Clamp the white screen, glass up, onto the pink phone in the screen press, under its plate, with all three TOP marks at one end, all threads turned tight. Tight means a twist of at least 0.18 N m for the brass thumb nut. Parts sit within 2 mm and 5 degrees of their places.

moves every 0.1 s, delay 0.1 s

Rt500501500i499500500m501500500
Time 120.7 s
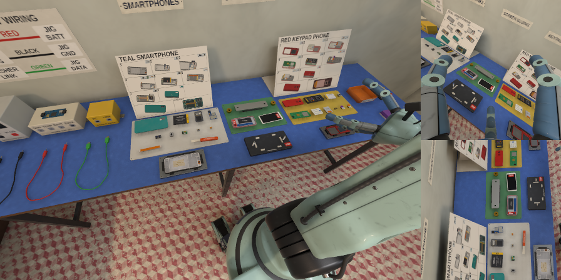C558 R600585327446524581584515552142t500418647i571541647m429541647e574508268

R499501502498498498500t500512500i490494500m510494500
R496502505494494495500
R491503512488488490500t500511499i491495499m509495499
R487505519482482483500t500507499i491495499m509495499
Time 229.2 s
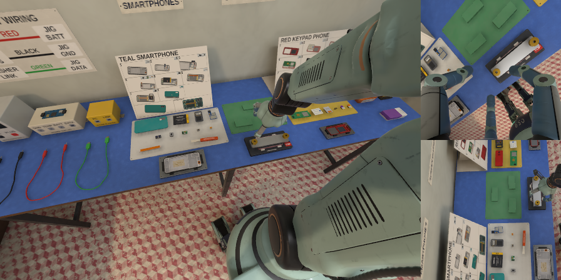C558 R550621341502594534550529419073t500456647i539523646m461522647e543503256

hold
hold
R500501501
hold
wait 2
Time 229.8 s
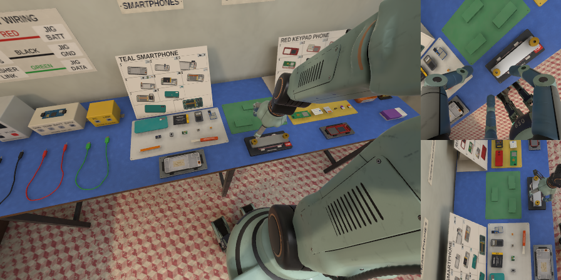C558 R550621341502594534550529418073t500456647i539523646m461522647e543503256

hold
hold
hold
hold
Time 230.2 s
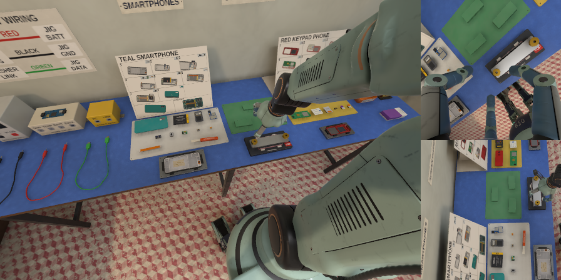C558 R550621341502594534550529418073t500456647i539523646m461522647e543503256

hold
hold
hold
hold
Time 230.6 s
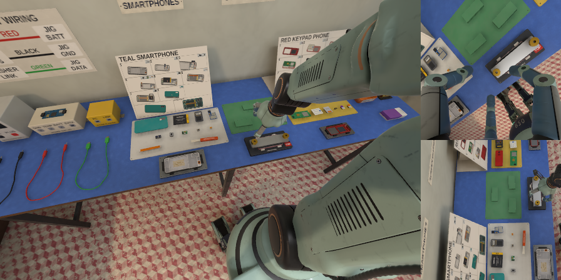C558 R550621341502594534550529418073t500456647i539523646m461522647e543503256

done
